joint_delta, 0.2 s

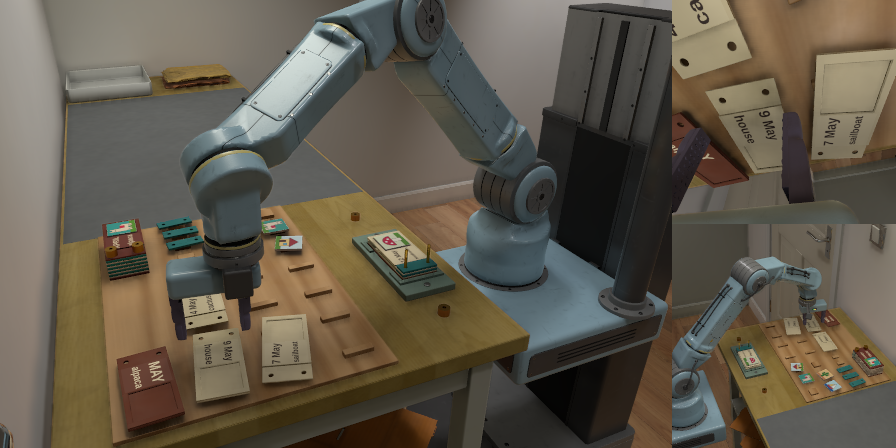R joints -8 38 15 83 -31 71 -75, 608 175 826, 1 0 -100, -99 14 -1, 65. Torso joints 334. Camera 714 749 1247, -34 -83 -45, -92 38 -1

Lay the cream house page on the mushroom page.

R500503500505502490505500
